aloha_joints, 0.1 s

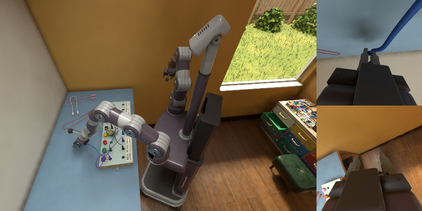R joints 62 -12 29 122 1 7 12, 234 -516 259, 26 -48 -84, -95 -28 -13, 60. L joints 1 57 6 90 60 -18 125, 635 260 63, 57 28 -77, -23 96 17, 11. Torso joints 669. Base. Camera -55 606 1043, 22 -68 -70, -94 -35 5
[0.021, 0.997, 0.100, 1.564, 1.043, -0.315, 2.190, 0.12, 1.086, -0.216, 0.515, 2.134, 0.024, 0.128, 0.217, 0.64, 0.669, 0.000, 0.000, 0.000]

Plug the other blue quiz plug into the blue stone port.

[-0.074, 0.965, 0.044, 1.647, 1.137, -0.355, 1.842, 0.00, 1.085, -0.216, 0.515, 2.134, 0.024, 0.128, 0.218, 0.64, 0.669, 0.000, 0.000, 0.000]
